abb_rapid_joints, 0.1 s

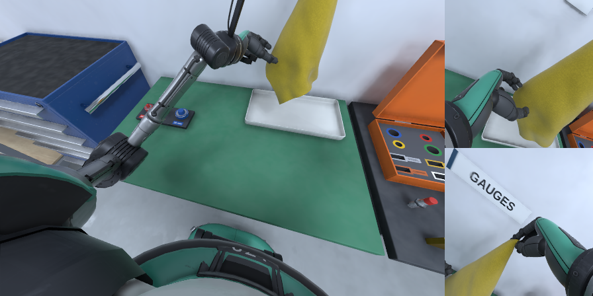R joints 100 27 -51 92 38 -80 42, 638 -69 481, 56 9 -82, 81 12 57, 0, tips 16 49 122, 29 52 126, 5 37 119, -10 43 56, -22 42 51. L joints 48 25 -32 110 25 -62 94, 618 24 253, 38 -80 -47, -90 -43 0, 51, tips 15 -14 124, 23 -80 126, 6 -79 125, -10 -40 66, -21 -39 60. Torso joints 229. Base. Head 16 49. Camera 135 21 466, 52 18 -83, 27 -96 -4
T_ROB_R: MoveAbsJ [99.6,27.1,-50.8,92.4,38.4,-79.5,41.9], vmax, fine, tool0;
T_ROB_R: g_MoveTo 0.0;
T_ROB_R: Set_thumb [16.4,48.6,122.4];
T_ROB_R: Set_index [28.9,51.7,126.1];
T_ROB_R: Set_middle [4.9,36.6,119.1];
T_ROB_R: Set_ring [-10.1,43.3,55.8];
T_ROB_R: Set_little [-21.8,41.6,51.0];
T_ROB_L: MoveAbsJ [47.9,24.9,-31.9,110.3,24.7,-62.3,93.5], vmax, fine, tool0;
T_ROB_L: g_MoveTo 50.6;
T_ROB_L: Set_thumb [15.1,-13.9,124.3];
T_ROB_L: Set_index [23.4,-79.6,125.7];
T_ROB_L: Set_middle [6.4,-79.3,125.3];
T_ROB_L: Set_ring [-9.8,-40.0,65.9];
T_ROB_L: Set_little [-21.3,-39.4,59.6];
Set_torso [228.6];
Set_base [0.0,0.0,0.0];
Set_head [15.9,48.6];

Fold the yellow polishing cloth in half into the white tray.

T_ROB_R: MoveAbsJ [99.7,27.1,-50.8,92.4,38.4,-79.6,41.9], vmax, fine, tool0;
T_ROB_R: g_MoveTo 0.1;
T_ROB_R: Set_thumb [19.3,71.9,109.3];
T_ROB_R: Set_index [19.9,35.6,119.1];
T_ROB_R: Set_middle [4.6,33.8,117.0];
T_ROB_R: Set_ring [-10.2,43.6,55.6];
T_ROB_R: Set_little [-21.1,40.8,51.8];
T_ROB_L: MoveAbsJ [45.6,27.2,-29.4,113.2,26.3,-60.9,93.6], vmax, fine, tool0;
T_ROB_L: g_MoveTo 50.7;
T_ROB_L: Set_thumb [15.2,-13.8,124.5];
T_ROB_L: Set_index [23.7,-79.0,125.7];
T_ROB_L: Set_middle [6.5,-79.4,125.3];
T_ROB_L: Set_ring [-9.9,-39.9,65.9];
T_ROB_L: Set_little [-20.8,-39.5,58.8];
Set_head [15.8,48.6];
